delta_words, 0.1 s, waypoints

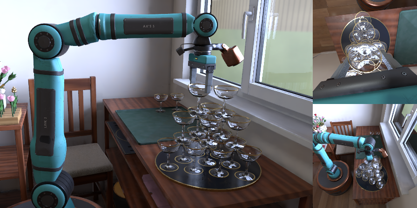R 168 215 1096, 0 100 0, -44 0 90, 89. Base. Camera 1295, 1 25 97, 100 -3 0

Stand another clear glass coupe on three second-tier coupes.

R down 1 close 7 B500500500
